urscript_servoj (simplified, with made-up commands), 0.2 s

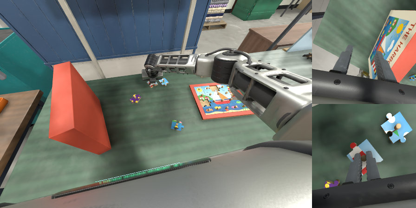R joints 72 15 -95 63 -124 62 66, 601 -85 68, 41 -4 -91, -10 -100 0, 10. L joints 111 72 -94 97 -82 106 48, 410 399 347, 0 0 -100, 38 -92 0, 44. Torso joints 482. Base. Head -11 56. Camera 110 -14 543, 55 -11 -83, -19 -98 0
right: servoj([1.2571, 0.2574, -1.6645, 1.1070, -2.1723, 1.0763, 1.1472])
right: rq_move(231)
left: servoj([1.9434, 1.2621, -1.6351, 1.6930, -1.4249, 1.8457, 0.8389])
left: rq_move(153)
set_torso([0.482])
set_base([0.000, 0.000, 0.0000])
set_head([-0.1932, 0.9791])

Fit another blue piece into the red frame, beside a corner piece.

right: servoj([1.2899, 0.3765, -1.6554, 1.2573, -2.1707, 1.1226, 1.1801])
right: rq_move(254)
left: servoj([1.9438, 1.2620, -1.6349, 1.6938, -1.4250, 1.8462, 0.8397])
set_head([-0.1904, 0.9785])
